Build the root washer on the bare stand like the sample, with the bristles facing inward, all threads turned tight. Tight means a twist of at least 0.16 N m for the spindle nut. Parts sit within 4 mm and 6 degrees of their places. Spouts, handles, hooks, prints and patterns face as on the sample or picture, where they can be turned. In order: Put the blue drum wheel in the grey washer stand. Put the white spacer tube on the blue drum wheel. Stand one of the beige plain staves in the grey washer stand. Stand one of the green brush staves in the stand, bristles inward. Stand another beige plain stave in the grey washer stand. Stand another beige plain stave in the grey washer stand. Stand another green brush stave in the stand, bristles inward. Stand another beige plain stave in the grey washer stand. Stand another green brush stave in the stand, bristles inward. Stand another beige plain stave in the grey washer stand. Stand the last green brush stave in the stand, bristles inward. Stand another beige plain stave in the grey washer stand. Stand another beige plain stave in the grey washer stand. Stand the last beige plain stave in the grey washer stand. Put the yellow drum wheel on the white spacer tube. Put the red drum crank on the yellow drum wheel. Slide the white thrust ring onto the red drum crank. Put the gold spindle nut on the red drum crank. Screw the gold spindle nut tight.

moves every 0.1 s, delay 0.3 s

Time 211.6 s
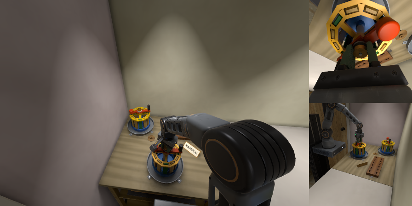C536 R518644339500600500422500563030e538543274

R500501500500558500500
R500501500500558500500
R500501500500555500500
R500501500500550500500
R500501500500537500500
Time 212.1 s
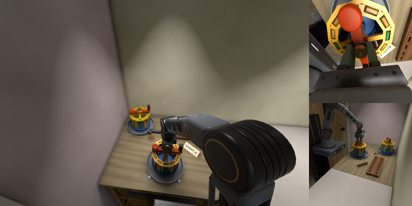C536 R518645339500600500525500597030e538543274

R500501500500518500500
hold
hold
R500501500500499500512
hold
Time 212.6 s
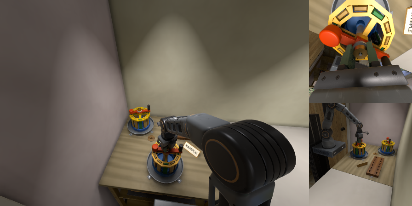C536 R518645339500600500583500556030e538543274

hold
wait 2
R500500500500500500500
R500499500500497500500
R500499500500482500500
R500500500500465500500
